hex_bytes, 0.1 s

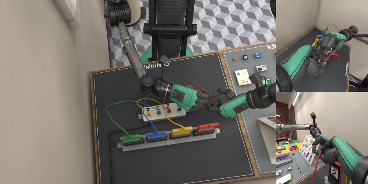R 175 780 273, 84 53 13, 47 -58 -67, 0, tips 15 38 124, 16 56 125, 7 44 66, -10 40 59, -21 40 53. L 184 800 273, -48 63 61, 65 -21 73, 3, tips 18 -34 107, 18 -58 108, 6 -45 63, -10 -43 56, -22 -41 52. Base. Camera 1021, -9 93 35, 100 10 0

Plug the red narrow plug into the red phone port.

800800800800800800FFF80080080080180C806800800800800800800800800800800800800800800800F2F800800800800800800800800800800800800800800800800800800
